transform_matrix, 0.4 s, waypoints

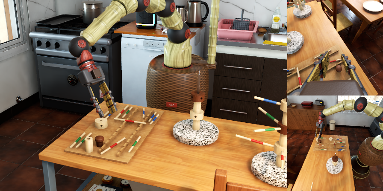R 821 -168 180, 30 49 -82, 85 -53 0, 45. Base. Camera 2093 287 795, -90 -21 -38, -23 97 0
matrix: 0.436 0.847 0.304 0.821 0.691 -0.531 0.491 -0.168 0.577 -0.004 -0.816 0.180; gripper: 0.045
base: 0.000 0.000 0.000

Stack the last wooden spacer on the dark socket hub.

matrix: 0.553 0.732 0.399 0.864 0.599 -0.682 0.420 -0.237 0.579 0.007 -0.815 0.124; gripper: 0.040
